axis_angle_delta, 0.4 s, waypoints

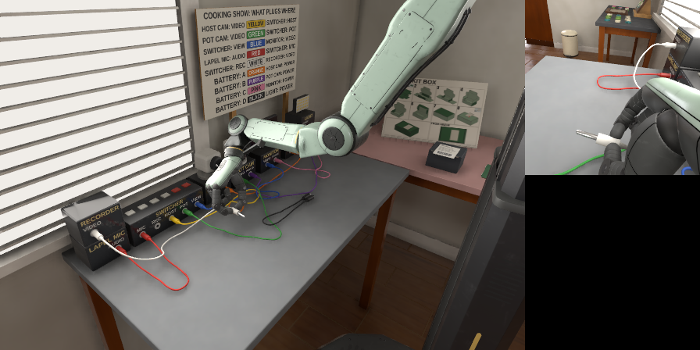R 511 89 66, -45 16 -88, 34 94 0, 0, tips 22 44 128, 25 69 130, 8 54 76, -14 52 67. Base. Camera 24 727 635, 46 -75 -48, -85 -53 1

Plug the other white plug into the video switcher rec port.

position: 1.0 2.7 0.6; rotation: -0.03 0.03 -1.00 27.6; thumb: 0.4 2.2 -1.3; index: 0.4 -2.1 -1.2; middle: 0.0 0.0 0.0; ring: 0.0 0.0 0.0
base: 0.0 0.0 0.0
